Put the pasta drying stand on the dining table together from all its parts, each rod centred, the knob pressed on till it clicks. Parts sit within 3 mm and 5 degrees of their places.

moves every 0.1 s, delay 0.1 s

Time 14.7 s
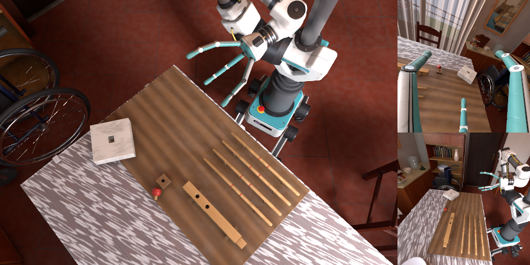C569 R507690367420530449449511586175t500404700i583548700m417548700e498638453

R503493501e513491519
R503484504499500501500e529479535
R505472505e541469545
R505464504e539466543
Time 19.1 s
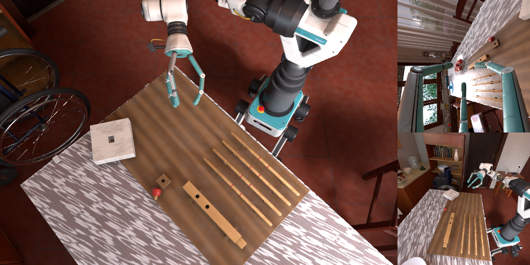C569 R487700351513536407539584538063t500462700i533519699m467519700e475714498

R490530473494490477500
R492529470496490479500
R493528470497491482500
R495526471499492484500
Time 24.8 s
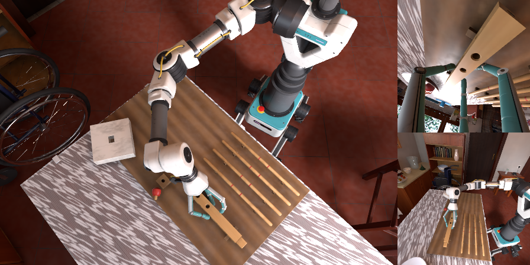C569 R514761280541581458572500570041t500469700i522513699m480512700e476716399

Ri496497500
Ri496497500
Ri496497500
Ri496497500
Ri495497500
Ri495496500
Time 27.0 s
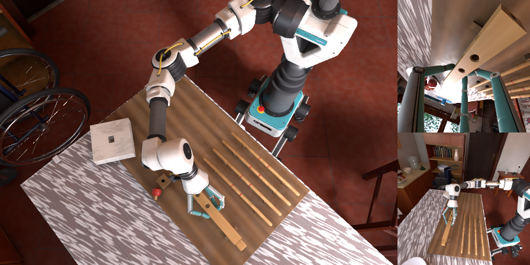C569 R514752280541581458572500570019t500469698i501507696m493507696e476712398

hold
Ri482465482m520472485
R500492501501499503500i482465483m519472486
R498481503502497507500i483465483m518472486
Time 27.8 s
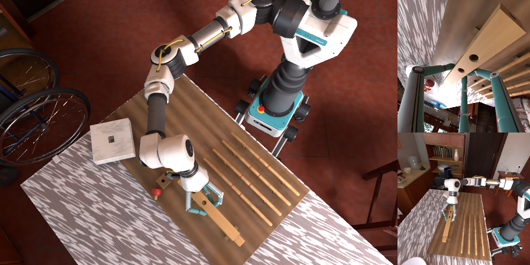C569 R510743283533587464566505575019t500468698i501506696m493506696e476704395

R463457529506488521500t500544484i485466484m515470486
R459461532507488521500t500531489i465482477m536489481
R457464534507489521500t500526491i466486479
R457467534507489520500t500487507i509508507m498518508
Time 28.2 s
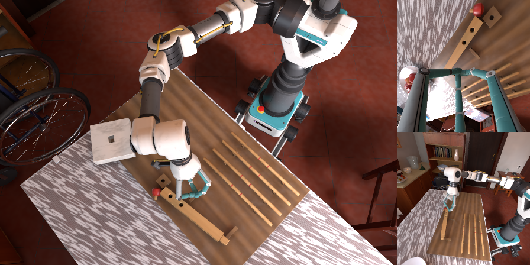C569 R494729294514596474552515584015t500503688i480496686m502481687e475688397

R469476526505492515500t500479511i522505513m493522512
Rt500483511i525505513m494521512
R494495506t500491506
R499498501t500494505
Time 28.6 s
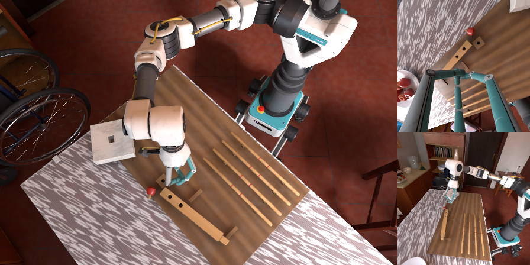C569 R485724301503598479543518588008t500498696i488501694m497482695e473682400

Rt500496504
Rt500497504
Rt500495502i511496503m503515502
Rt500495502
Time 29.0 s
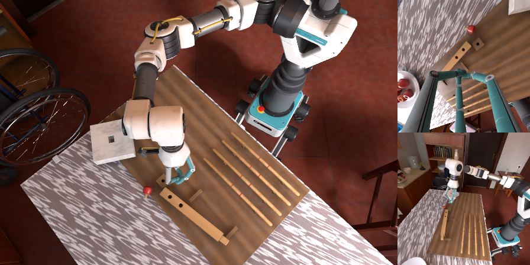C569 R485724301503598479543518588007t500502697i489505695m497486696e474682400

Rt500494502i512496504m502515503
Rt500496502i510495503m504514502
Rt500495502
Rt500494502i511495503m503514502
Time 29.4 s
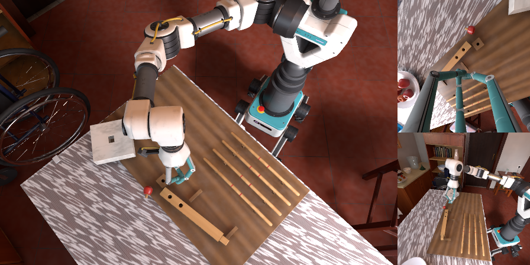C569 R485724301503598479543518588007t500502697i488505695m497486696e474682400

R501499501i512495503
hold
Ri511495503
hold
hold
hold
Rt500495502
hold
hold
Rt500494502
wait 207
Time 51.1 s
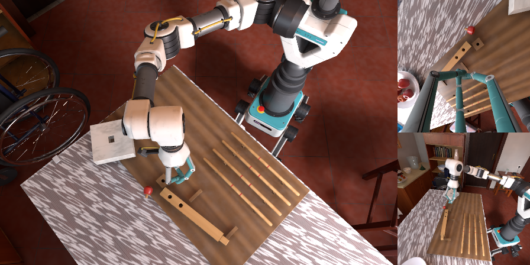C569 R485724301503598479543518588007t500502697i488505695m497486696e473682400

hold
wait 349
R505502491501503497500i509500503m499507502
R508507480502505494500t500487503i516503504m492511503
R512520467503508491500t500473503i530511505m478519504
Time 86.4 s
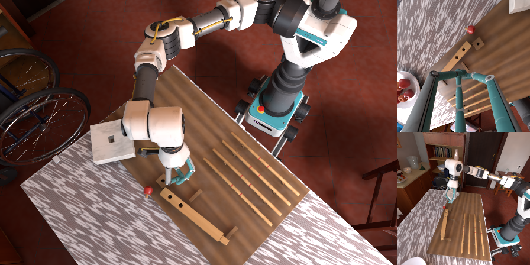C569 R486724299504598479545517588007t500502697i488505695m497486696e474682399

R515532460503509489500t500463502i539517504m469525503
R516544458503510488500t500471501i532511501m479526501
R516549461502509487500
R513547470502508489500m498509500
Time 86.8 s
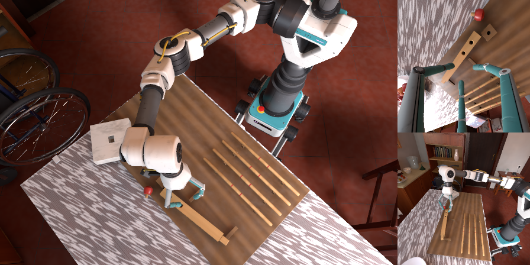C569 R491737285516597483556505583060t500463700i531519700m468516700e484688385

R510540480501506492500
R506526489500504495500
R504513496
hold
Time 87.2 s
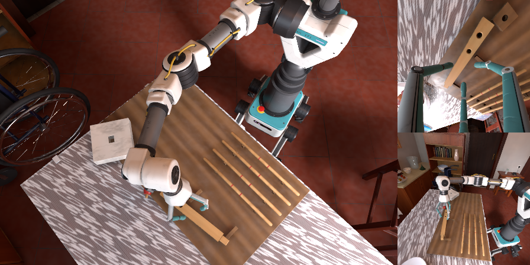C569 R494747280523596484560499580062t500463700i533519699m468519700e487693380

hold
hold
hold
R503507500
R504516499
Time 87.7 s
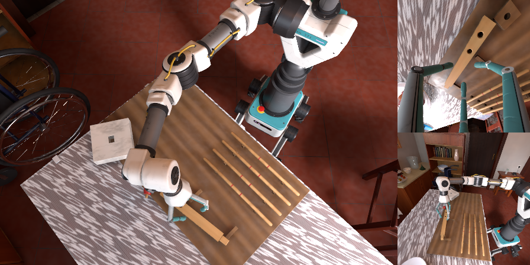C569 R494748280523596483561500579062t500463700i533519699m468519700e487694380

R505524498
R505527497
R506526497
R506525498
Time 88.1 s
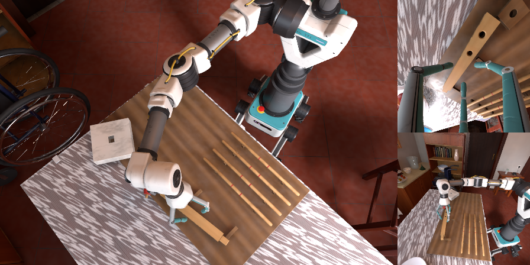C569 R495755279523596483561500579062t500463700i533519699m468519700e488698380

R505521498
R504515499
R503509500
hold
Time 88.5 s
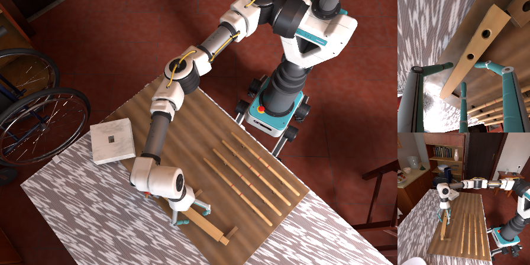C569 R496762278523596483561500579061t500463700i531517699m468519700e489701380

Ri503502501
Ri504503502
hold
Rt500503500i500501502m503499500
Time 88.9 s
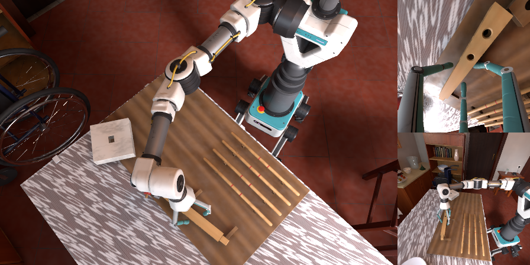C569 R497763278523596483561500579059t500463700i529516699m468519700e489701380

Rt500506500i497499501m504497500
Ri497498501m504497500
Rt500506500i496498501m504497500
Rt500506500i496497500m505498500
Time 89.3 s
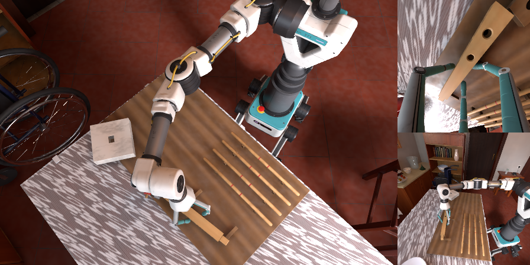C569 R497763278523596483561499579049t500468700i525514700m472516700e489702380

Rt500501500i495497500m505498500
Ri495497500m505498500
Ri495497500m504497500
Ri495496500m504497500
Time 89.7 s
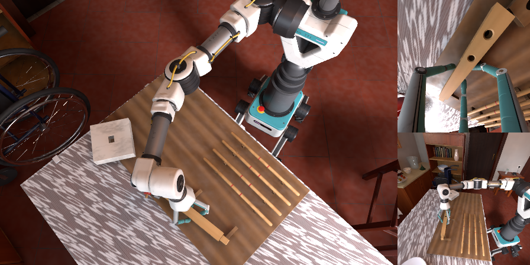C569 R497763278523596483561500579041t500469700i520512700m478513700e488702380

Ri500499499m504497500
Rm505497500
Rm505497500
Rm505497500
Rm505496499
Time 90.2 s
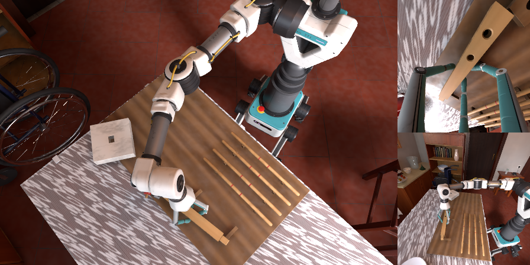C569 R497763278523596483561500579037t500468700i520512699m484511700e488702380

Rt500508498i493496498m508494497
Rt500523493i475485490m525484488
Rt500536487i460477480m539475478
Rt500541484i463475479m538472476
Rt500543483i473474483m528471481
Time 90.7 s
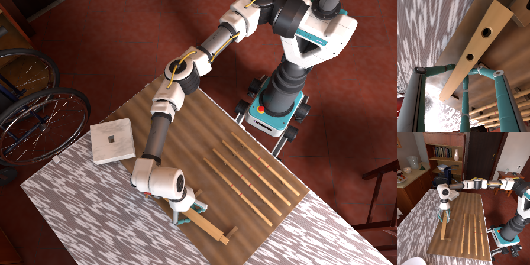C569 R496763278523596483561500579021t500471699i506510695m498510696e488702380

Rt500541484i474472483m526469481
R501497501t500540485m525468481
R501490501i475471483m525467481
R501481501i476471484m524467482
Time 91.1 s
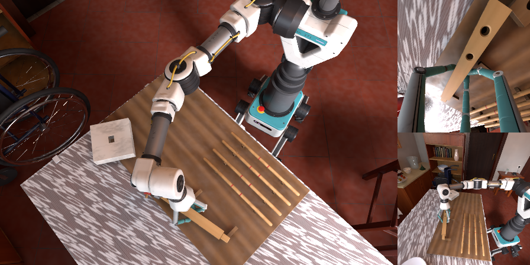C569 R497763278523596483561500579020t500471698i506509695m498510696e488702380

R502474501
R502473501i477472484m522467482
R502480501i477472484m521467482
Ri478471484m520466482
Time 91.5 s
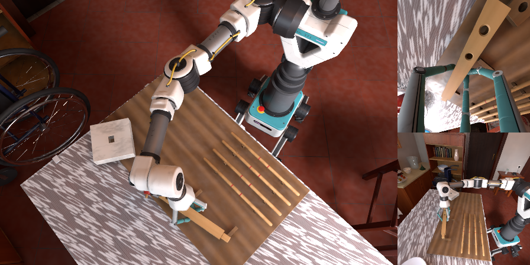C569 R497756278523596483561500579020t500470699i506508696m499509696e488698380

Ri478471485m519466483
hold
Rt500543484i480471485m518466483
Ri482471486m517465484
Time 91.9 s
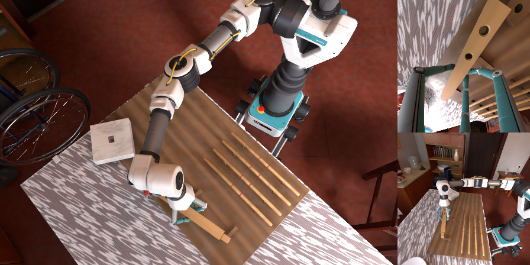C569 R496755278523596483561500579019t500470699i506508696m498508696e489697379

R501493502498498500500
R499485504493493501500i483471487m516465484
R495476506489488501500i484471487m514465485
R491471509485485502500
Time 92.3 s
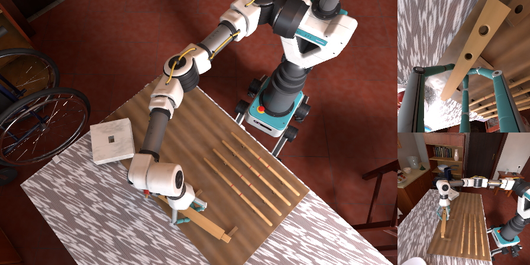C569 R496752279523595480557503582019t500469699i506507696m498507696e486697383

R488470511483483502500
R485470513481483502500i485470487
R482471515480483503500
R480471516480483503500i485469487m513466486
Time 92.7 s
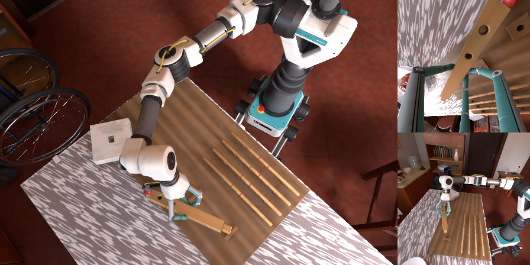C569 R492743281526591467541520589019t500469699i506507696m498507696e477698394

R478473518480484504500
R476474520479485505500
R474475522479486506500
R473476524478487507500
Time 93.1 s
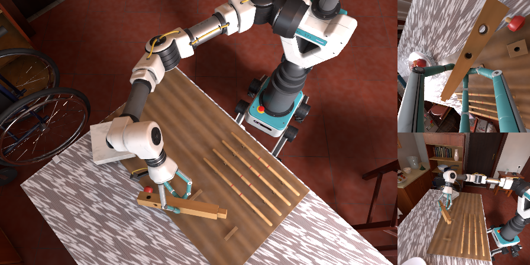C569 R484734285530582452524542587019t500469699i506506696m498507696e469702407

R472477524478487508500
R471478525478488509500
R470478526479489510500
R469479527479490511500
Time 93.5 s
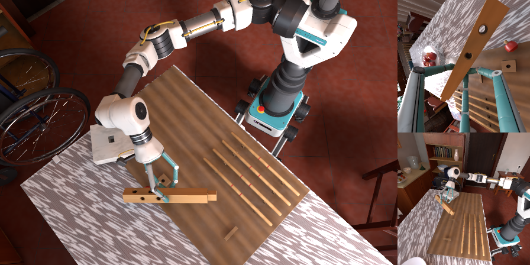C569 R474727292531571437508564576019t500469699i507507696m498507696e464707422

R468481529479490512500
R468482530479491513500
R467482530479492514500
R467483530480492515500
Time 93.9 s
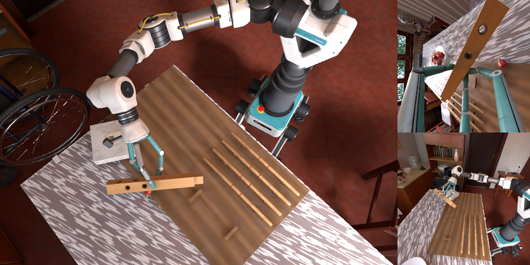C569 R465721299530560426493579562019t500469699i507507696m498507696e462710433

R467484531481493516500
R468485531481493517500
R468486532482494518500
R468487532483494518500
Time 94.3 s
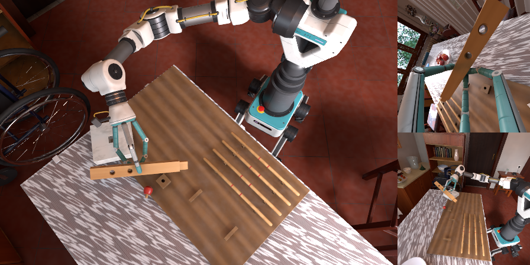C569 R452715309527546416472588539019t500469699i507507696m498507696e462715449

R469489532484494519500t500545483
R469490532484494520500
R470491532485495521500
R471492531486495522500
